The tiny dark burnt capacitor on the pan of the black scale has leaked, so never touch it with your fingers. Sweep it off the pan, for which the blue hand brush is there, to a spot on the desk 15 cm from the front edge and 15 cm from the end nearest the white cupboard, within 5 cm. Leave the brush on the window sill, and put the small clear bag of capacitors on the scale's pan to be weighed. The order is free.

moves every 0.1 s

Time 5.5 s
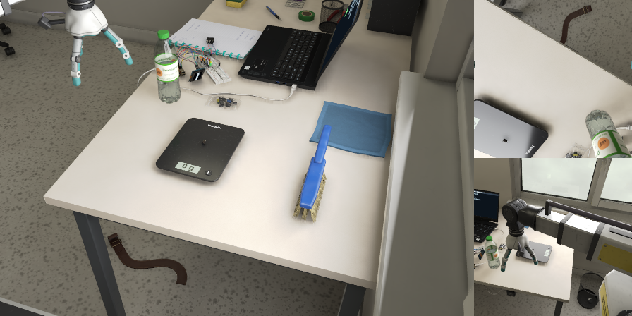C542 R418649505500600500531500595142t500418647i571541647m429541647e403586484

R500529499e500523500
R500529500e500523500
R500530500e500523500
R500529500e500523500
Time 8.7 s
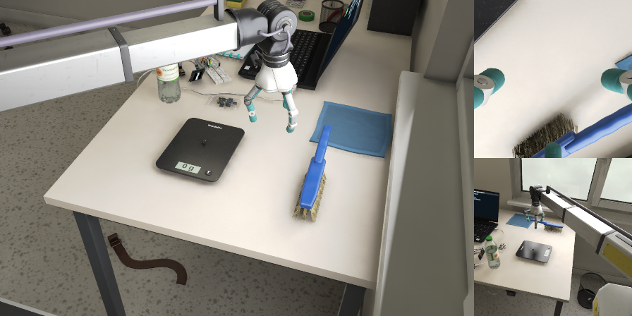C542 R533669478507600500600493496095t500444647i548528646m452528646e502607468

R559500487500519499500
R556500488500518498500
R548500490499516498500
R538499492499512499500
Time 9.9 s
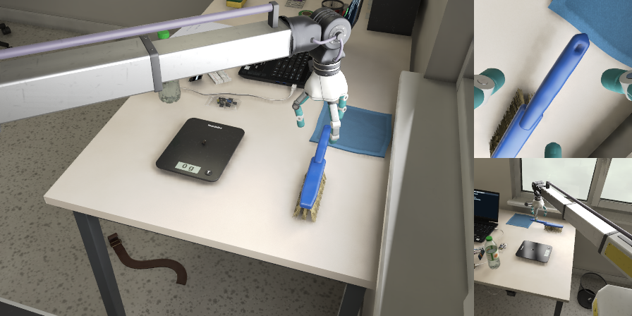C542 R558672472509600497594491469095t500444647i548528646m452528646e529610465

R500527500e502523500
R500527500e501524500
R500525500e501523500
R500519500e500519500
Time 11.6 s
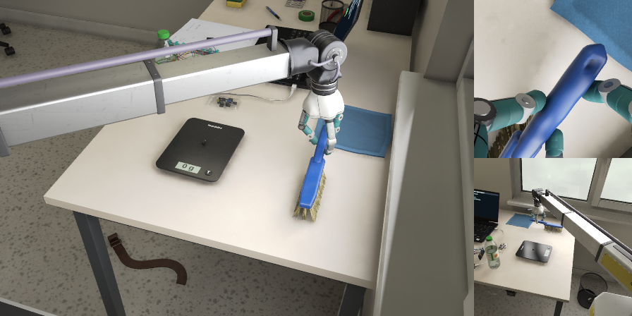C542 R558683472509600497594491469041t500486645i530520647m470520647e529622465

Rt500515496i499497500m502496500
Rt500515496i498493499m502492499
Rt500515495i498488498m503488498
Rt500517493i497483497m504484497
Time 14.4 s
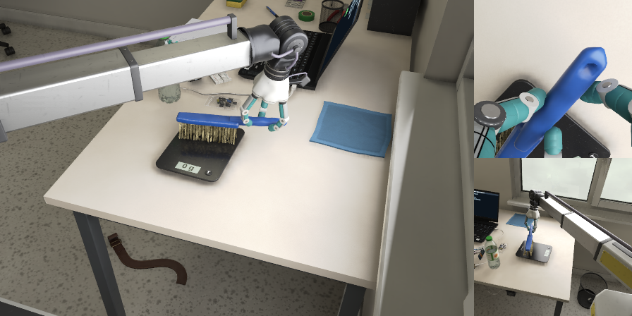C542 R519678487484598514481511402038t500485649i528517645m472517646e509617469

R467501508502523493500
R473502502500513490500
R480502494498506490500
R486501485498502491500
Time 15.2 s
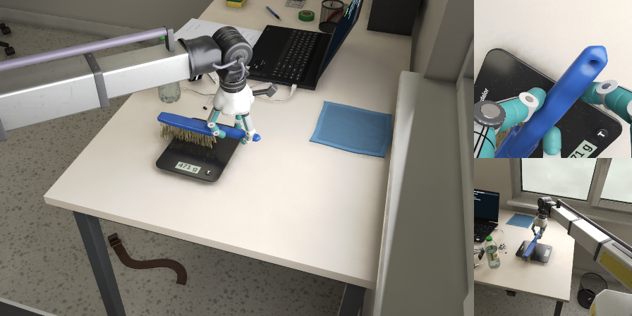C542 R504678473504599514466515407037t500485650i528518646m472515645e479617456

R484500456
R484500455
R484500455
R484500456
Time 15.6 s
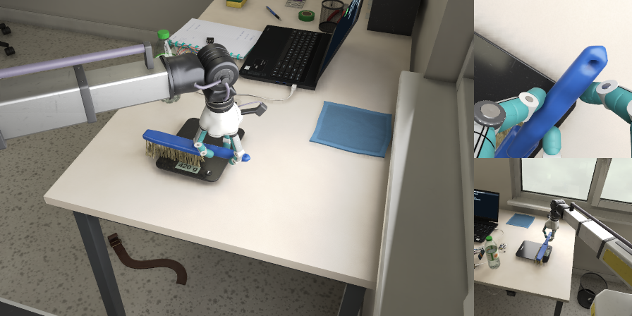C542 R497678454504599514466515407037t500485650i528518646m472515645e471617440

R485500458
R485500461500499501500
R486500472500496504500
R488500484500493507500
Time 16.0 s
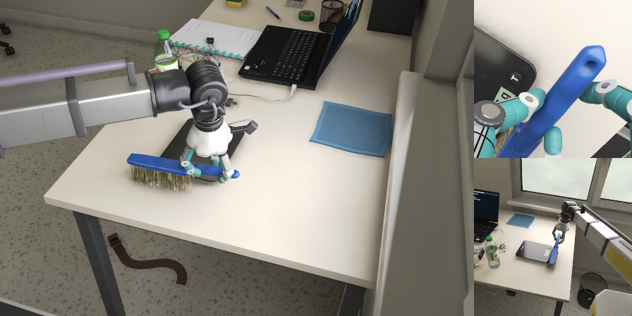C542 R490678441500599515469514406037t500484650i528517646m472516646e466617426

R491499499501488510500
R494498509501483512500
R498498515499476511500
R502498516497470508500
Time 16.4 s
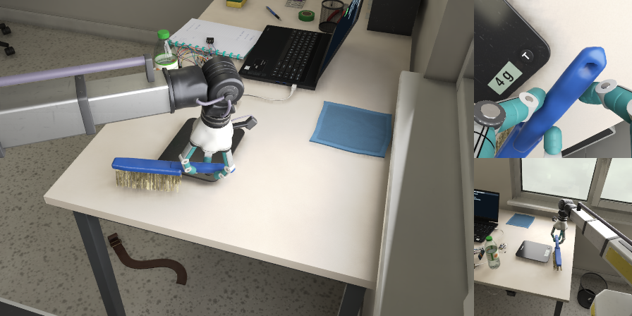C542 R488678444482598512495511401037t500484650i527517645m472516646e473618429

R505498514495464505500
R507499514495459502500
R506500514496457500500
R505500515496457499500
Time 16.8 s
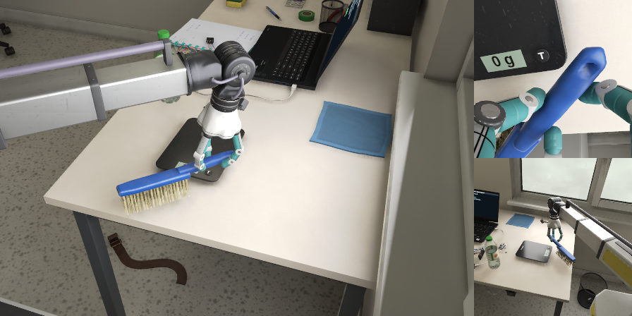C542 R490678449480598493550505414037t500484650i527517645m472516646e479618443

R503499517496457498500
R502500519497458498500
R500500519500463497500
R501501519503470495500
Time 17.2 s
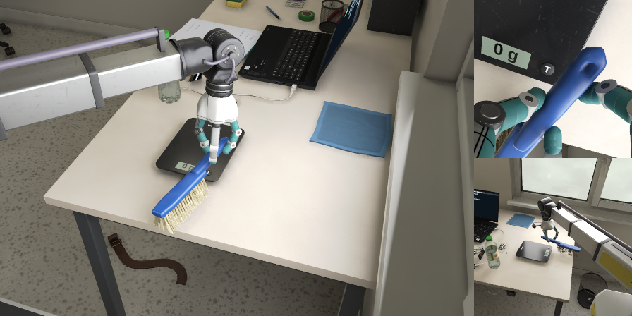C542 R492678457492598483589500454037t500484650i527517645m472516646e475618456

R502502515506481494500
R504502510509490495500
R505502504510496496500
R504501501509499497500
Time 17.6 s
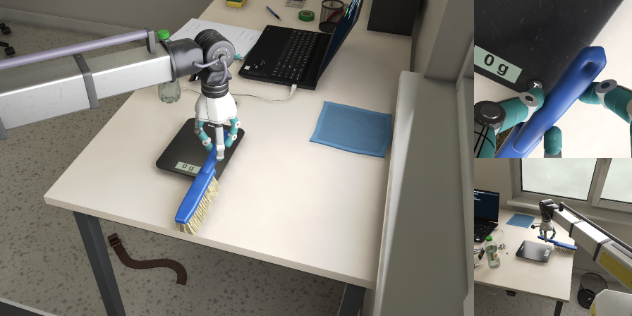C542 R494679461501600495594497466037t500484650i527517646m473516646e470617454

R502500501
R501500501502500499500
hold
hold
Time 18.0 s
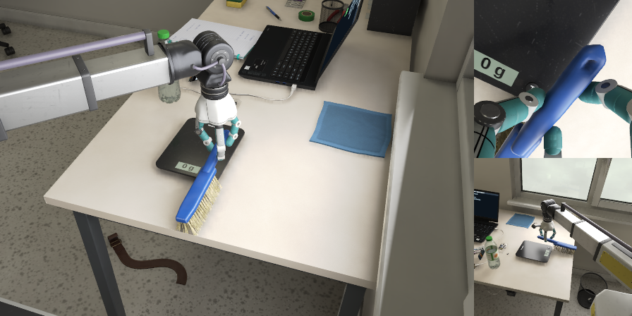C542 R494679461502600498594497466037t500484650i528517646m473516645e469617452

hold
hold
hold
hold
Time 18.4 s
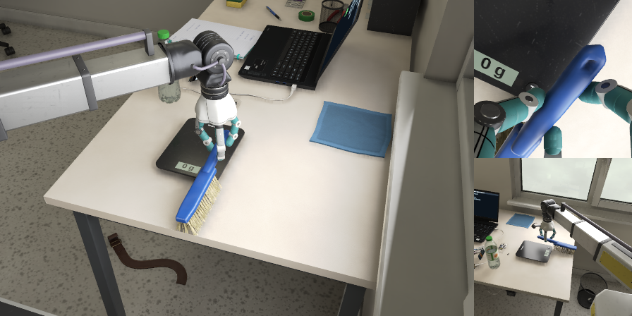C542 R494679461502600497594497466037t500484650i528517646m473516645e470617452

hold
hold
hold
hold
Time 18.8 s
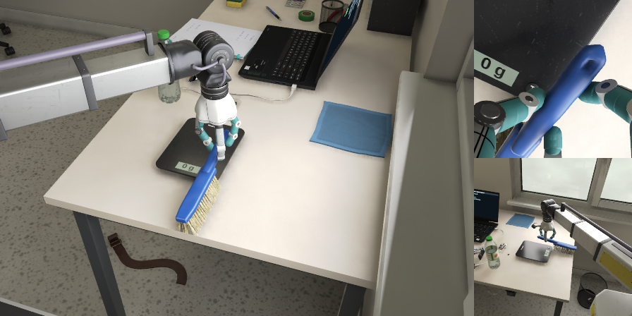C542 R494679461502600497594497466037t500484650i528517646m473516645e470617452

hold
hold
hold
R504500498498500501500
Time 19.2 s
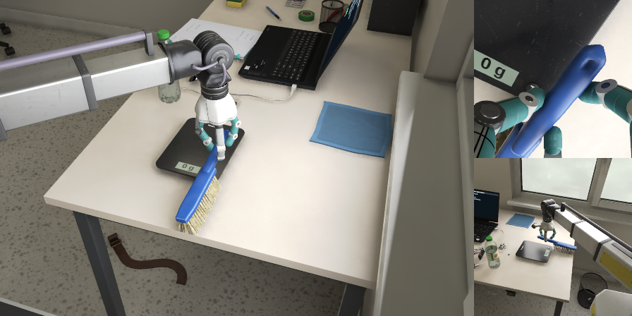C542 R494679461502600497594497466037t500484650i528517646m473516645e470617452

R509500496496500502500
R517500493495500502500
R522499490496500501500
R525500489500500500500
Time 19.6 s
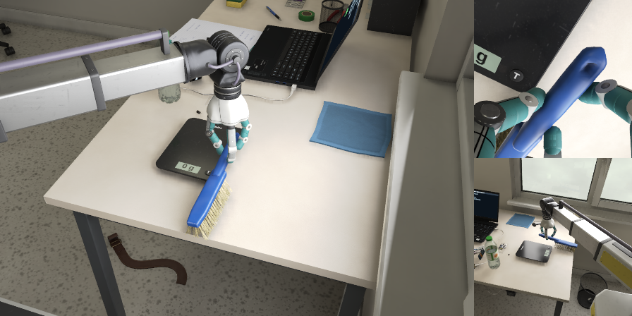C542 R501679458500600492594498466037t500484650i527517645m472516646e477617454

R525500490503500499500
R521500493505500498500
R516500496506500497500
R508500498
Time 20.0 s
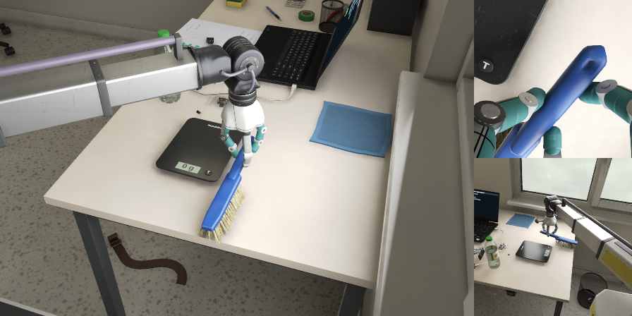C542 R509679455502600499594497466037t500484650i528517646m473515645e484617448

R503501500502500499500
hold
R500500500501500499500
hold
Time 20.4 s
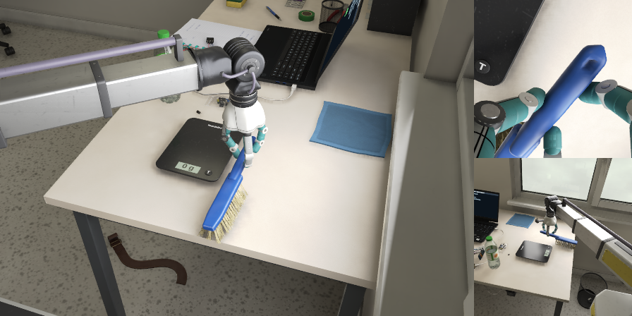C542 R509679455503600499594497466037t500484650i528517646m473515645e484618447

hold
R500499499
R500495500e500495498
R500487500e500488498
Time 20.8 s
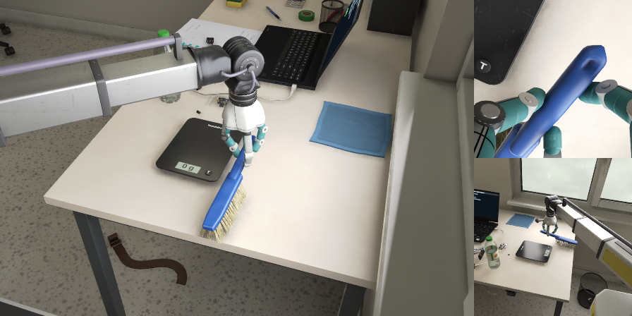C542 R509678455503600500594497466037t500484650i528517646m473515645e484617447

R500479500e500481499
R500473499501499500500e500477499
R500469499e500476499
R500470500e500477501
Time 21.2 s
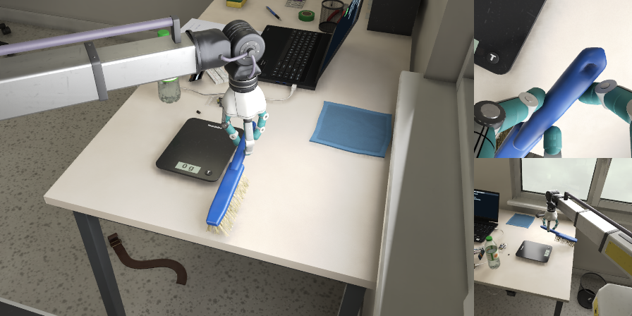C542 R510668455503600501594497466037t500484650i527517645m472515646e484608446

R499469500499500500500e500477502
R499471500e500477502
R500477500e501478502
R500487500499500501500
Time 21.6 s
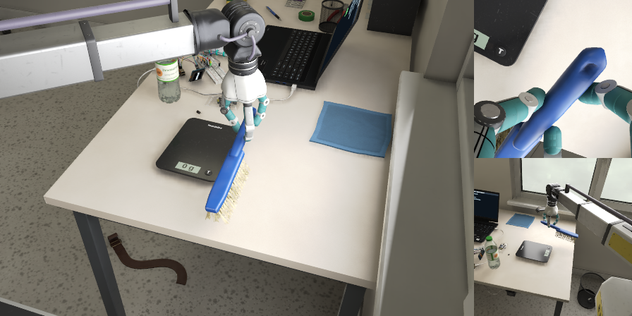C542 R510659455504600501594497466037t500484650i527517645m473515646e483598446

hold
hold
hold
hold
R504499513499507501500
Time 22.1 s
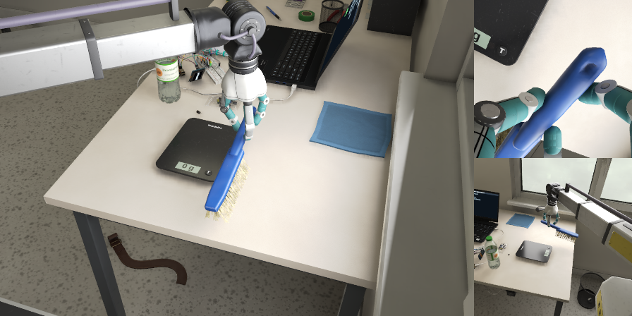C542 R509659455503600501594497466037t500484650i527517645m473515646e484597446

R509499527499515501500
R513500542500521500500
R515500550501525500500
R517500555502528500500
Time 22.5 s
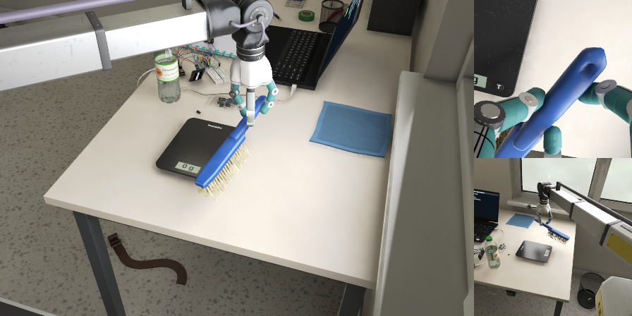C542 R514659470503600501581498442036t500484650i527516645m473515646e489597460

R518500557502529500500
R516499556503529499500
R516499555504528497500
R515498553505527495500
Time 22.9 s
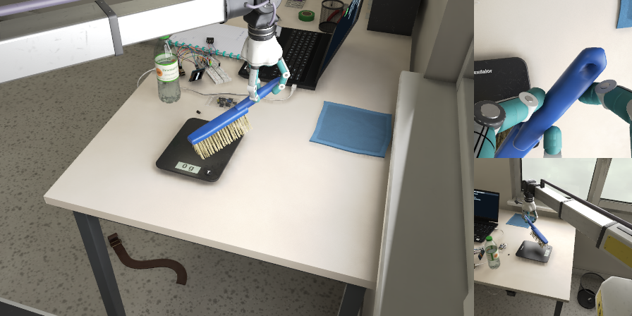C542 R522659494506600504552500414036t500484650i527516645m473515646e496597480

R515497551506526493500
R513496549506525491500
R512496547505524491500
R511497540503520492500
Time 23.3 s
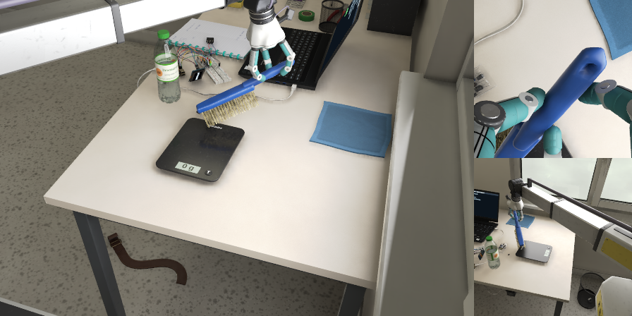C542 R528657515520598507518503402036t500484650i527516645m473515646e494597497

R509497531502515494500
R505497517502509497500
hold
R500500499
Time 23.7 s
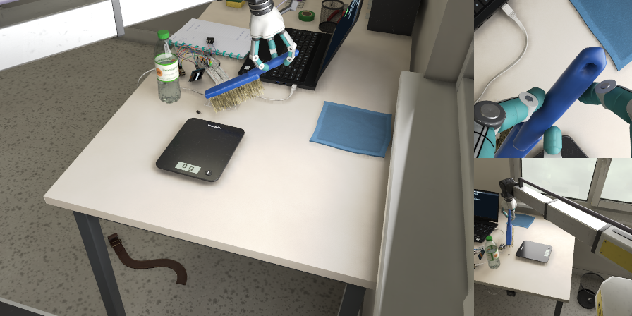C542 R531656523527596506503505400036t500484650i527516645m473515646e494597506

hold
hold
hold
R500502499e500503499
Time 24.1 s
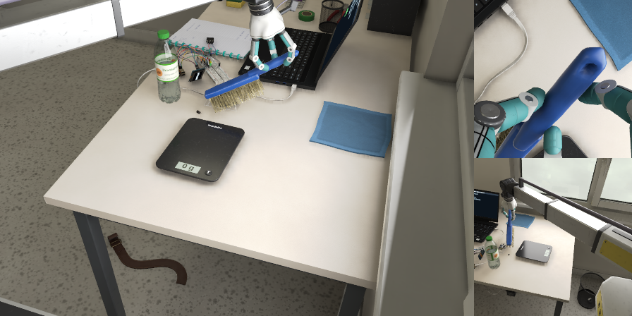C542 R531656523527596506504505400036t500484650i527516645m473515646e493597505

R500509500e500510499
R500518500e501517500
R499524500e501522500
R499523500e500524499
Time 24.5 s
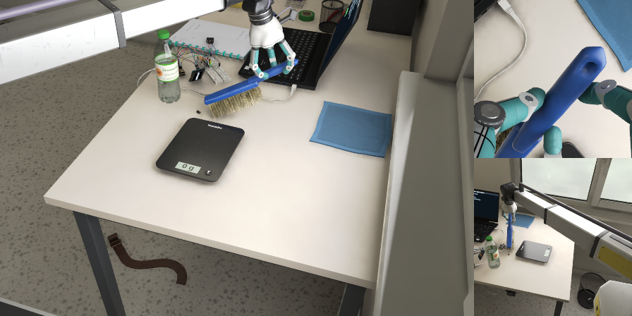C542 R531664523527596506504505400036t500484650i527517646m473515646e494603505

R499517500e500518499
R500508500e500510499
Re499503499
hold
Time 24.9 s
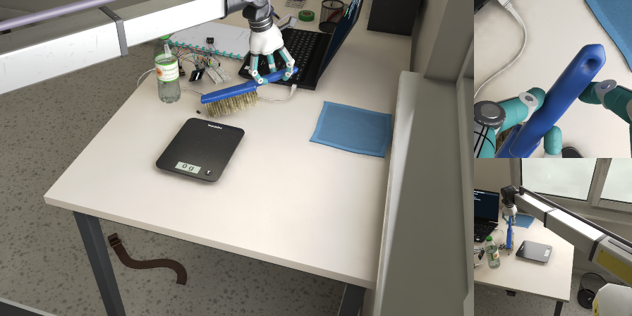C542 R531667523526596506504505400036t500484650i527517646m473515645e494608505

hold
hold
R497500499
R493500500
R488499501501499500500
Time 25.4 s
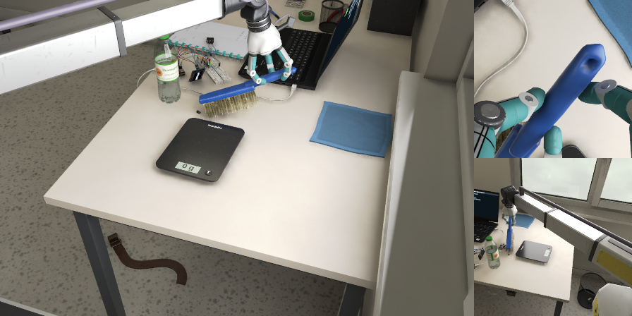C542 R529667523526596506504505400036t500484650i527517646m473515645e493608505

R486499502501498500500
R486499504501496499500
R488500508500495499500
R490501511500493499500
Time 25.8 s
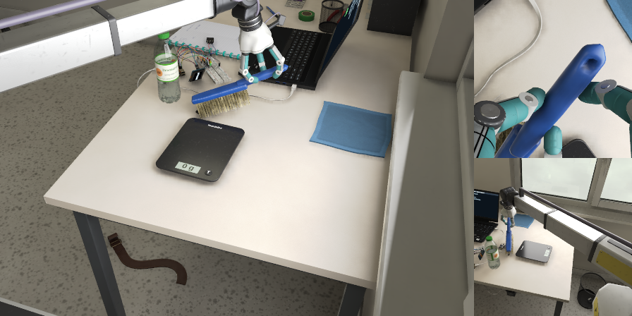C542 R524667526526596508510506401036t500484650i527517646m473515645e488608505

R492501513500491499500
R492500514500490499500
R491499514500490499500
R491499513500490500500
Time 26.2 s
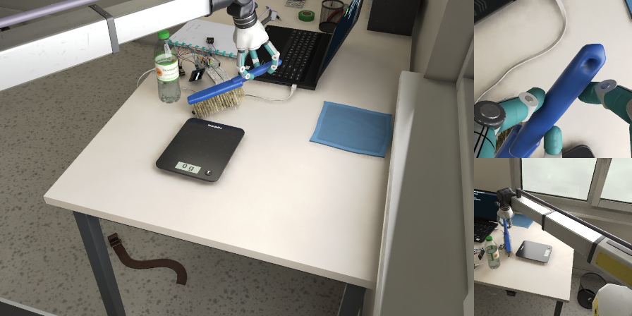C542 R520667531525596512523506403036t500484650i527517646m473515645e485608509

R490499513501490500500
R490500513501490499500
R489500512500491499500
R489500512500491500500
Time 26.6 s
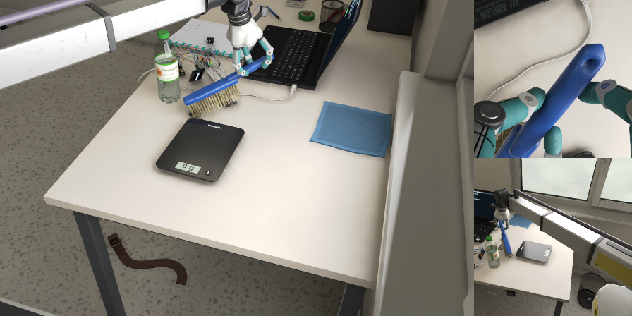C542 R516667537523596515536506407036t500484650i527517646m473515645e483608512

R489499512500490500500
R488499511500490499500
R488499511500490499500
R487499510501490500500
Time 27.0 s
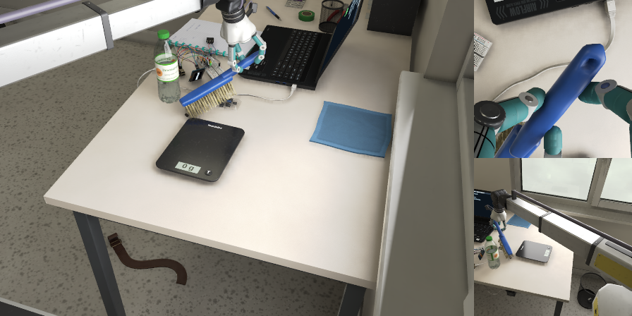C542 R511667542520596518550506413036t500484650i527517646m473515645e479608515

R487500510501490500500
R487499509500491499500
R487499509500491499500
R486500508501490500500
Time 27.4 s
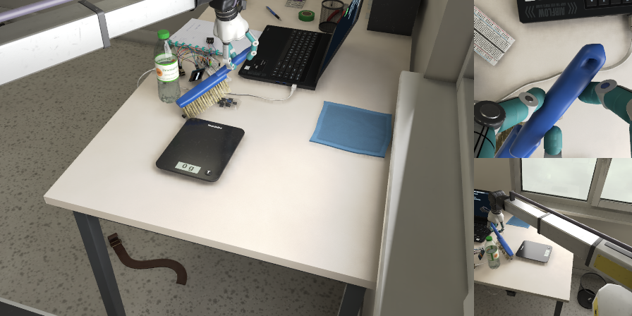C542 R506667546518596521561506421036t500484650i527517646m473515645e476608517

R486500508501490500500
R486499507500491500500
R486499505500492499500
R486499500500494499500
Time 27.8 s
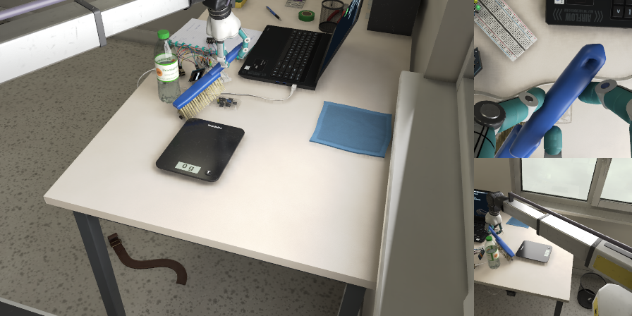C542 R500667549515596523570506429036t500484650i527517646m473515645e472608518

R486500495501496500500
R487499492
R488499489
R488499488
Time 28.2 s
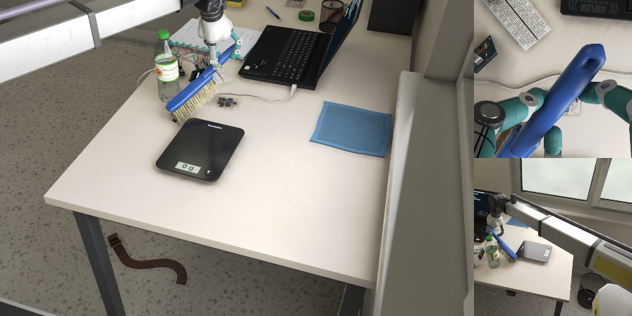C542 R495667545514596524572507431036t500484650i527517646m473515645e468608515

R489499488
R489499489
R489499489
R490499490
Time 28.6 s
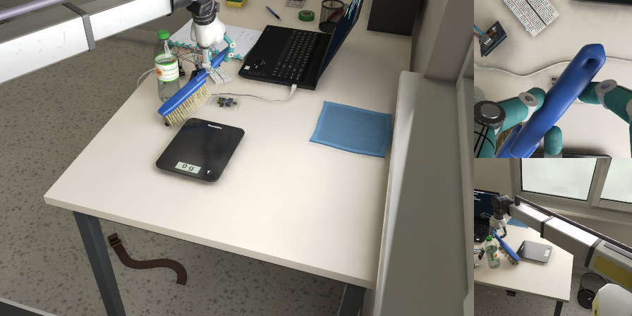C542 R490667541514596524572507431036t500484650i527517646m473515645e463608510

R493499492
hold
R499499499
hold
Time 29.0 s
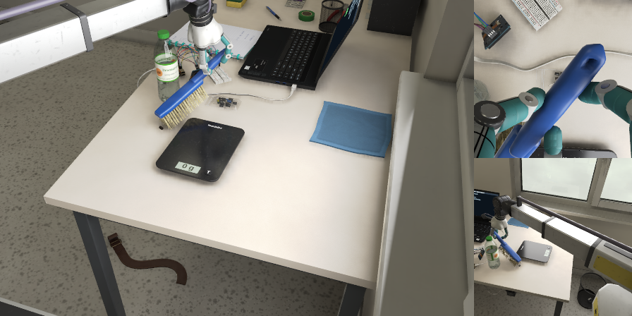C542 R489667539514596524572507431036t500484650i527517646m473515645e461608508

hold
R500500500
hold
hold
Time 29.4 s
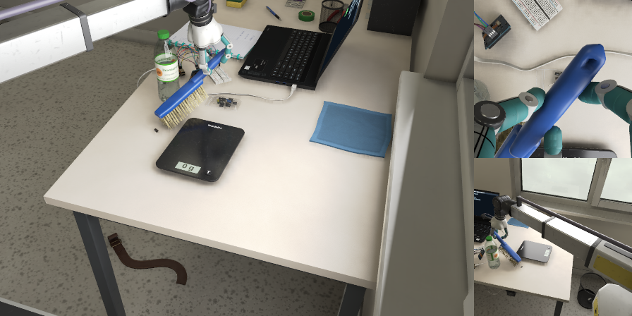C542 R489667539514596524572507431036t500484650i527517646m473515645e461608508

hold
hold
hold
hold
